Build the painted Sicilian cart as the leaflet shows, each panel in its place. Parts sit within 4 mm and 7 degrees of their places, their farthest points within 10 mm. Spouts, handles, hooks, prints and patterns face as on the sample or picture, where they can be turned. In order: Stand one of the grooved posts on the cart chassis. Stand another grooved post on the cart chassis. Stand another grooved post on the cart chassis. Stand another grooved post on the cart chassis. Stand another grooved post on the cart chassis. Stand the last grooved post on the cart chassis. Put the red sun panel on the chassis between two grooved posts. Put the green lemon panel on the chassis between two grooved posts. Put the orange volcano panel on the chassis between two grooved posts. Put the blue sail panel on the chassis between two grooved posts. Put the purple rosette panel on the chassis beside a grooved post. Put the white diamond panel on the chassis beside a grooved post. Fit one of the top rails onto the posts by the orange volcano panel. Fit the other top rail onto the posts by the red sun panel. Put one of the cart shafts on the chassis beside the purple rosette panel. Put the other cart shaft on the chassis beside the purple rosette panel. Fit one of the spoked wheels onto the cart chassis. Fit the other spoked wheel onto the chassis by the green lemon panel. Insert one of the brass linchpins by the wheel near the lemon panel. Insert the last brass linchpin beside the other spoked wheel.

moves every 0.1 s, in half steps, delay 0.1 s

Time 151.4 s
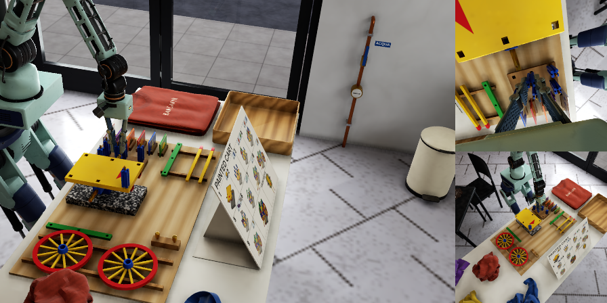C534 R428738601501600499402501520017e378601628

R497412461
R494428434
R492446410
R489460396
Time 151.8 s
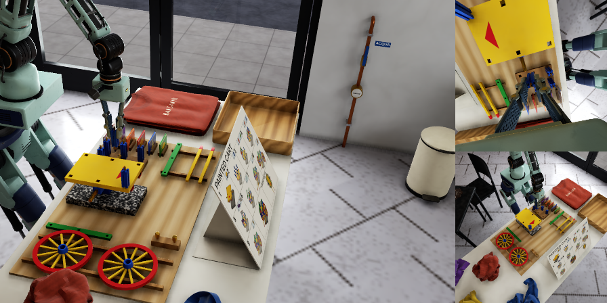C534 R427719593501600500402501520017e368596629

R488476386
R488490386
R489502388
R489510396
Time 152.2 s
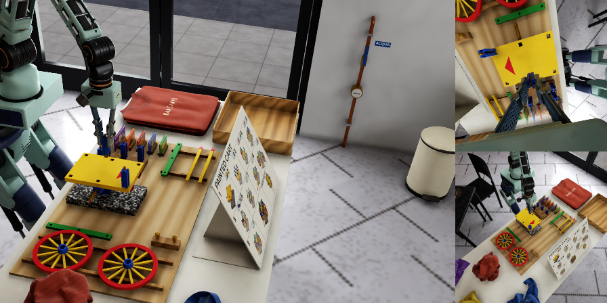C534 R425713567500600500402500520017e372600619

R491516419e517524452
R494516445
R496512472
R501510489
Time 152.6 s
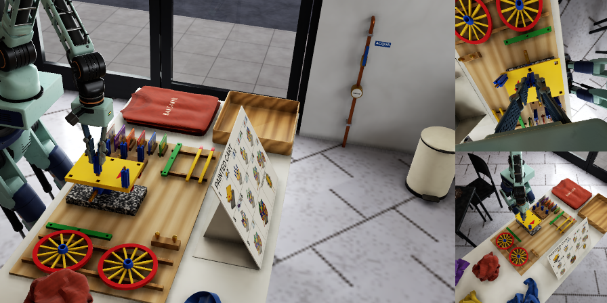C534 R423716551500600500402500520017e375604611

hold
hold
hold
hold
hold
